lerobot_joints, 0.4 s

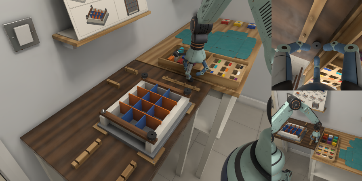R joints 45 35 102 8 39 39, 340 -364 38, 0 0 -100, -1 -100 0, 38, tips 0 -27 133, 23 14 132, -24 14 132. Torso joints 279. Base. Camera 115 436 554, 46 -65 -61, -82 -57 -2
{"j1.pos": 45.2, "j2.pos": 34.5, "j3.pos": 101.6, "j4.pos": 8.4, "j5.pos": 38.5, "j6.pos": 39.0, "grip.pos": 27, "thumb_x.pos": 0.0, "thumb_y.pos": -26.9, "thumb_z.pos": 132.5, "index_x.pos": 23.3, "index_y.pos": 13.9, "index_z.pos": 132.2, "middle_x.pos": -23.7, "middle_y.pos": 14.1, "middle_z.pos": 132.3, "t1.pos": 278.7, "forward.pos": 0.0, "left.pos": 0.0, "turn_left.pos": 0.0}

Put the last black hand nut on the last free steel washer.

{"j1.pos": 45.1, "j2.pos": 35.7, "j3.pos": 102.1, "j4.pos": 8.7, "j5.pos": 36.5, "j6.pos": 38.9, "grip.pos": 27, "thumb_x.pos": 0.0, "thumb_y.pos": -26.9, "thumb_z.pos": 132.5, "index_x.pos": 24.0, "index_y.pos": 14.6, "index_z.pos": 132.3, "middle_x.pos": -23.9, "middle_y.pos": 13.9, "middle_z.pos": 132.5, "t1.pos": 278.7, "forward.pos": 0.1, "left.pos": 0.0, "turn_left.pos": 0.0}
